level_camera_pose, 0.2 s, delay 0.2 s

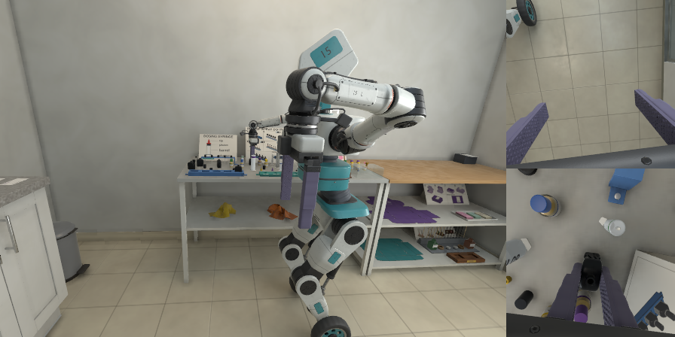R 9 422 1709, 0 100 0, -14 0 99, 26. L 101 224 481, 0 100 0, 14 0 -99, 128. Base. Camera 469, 1 28 96, 100 -4 0
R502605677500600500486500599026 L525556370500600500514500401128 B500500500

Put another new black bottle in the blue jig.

R498589671500600500486500599000
